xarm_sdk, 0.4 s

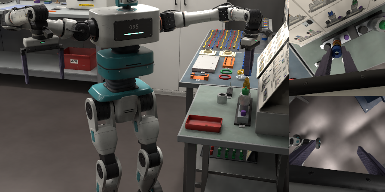R 342 -487 246, 0 0 -100, 0 -100 0, 128. L 482 436 174, 0 0 -100, 49 -87 0, 28. Base. Camera 1883 -815 771, -83 42 -37, 45 89 -1
right.set_servo_cartesian([341.7, -486.7, 245.8, -180.0, 0.0, 0.0])
right.set_gripper_position(850)
left.set_servo_cartesian([482.4, 435.9, 174.2, 179.8, 0.0, 29.6])
left.set_gripper_position(188)
base.move(0.0, 0.0, 0.0)

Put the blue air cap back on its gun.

right.set_servo_cartesian([341.6, -486.9, 245.8, -180.0, 0.0, 0.0])
left.set_servo_cartesian([482.2, 434.4, 165.2, 179.8, -0.1, 29.5])
left.set_gripper_position(2)
base.move(0.2, 0.0, 0.0)
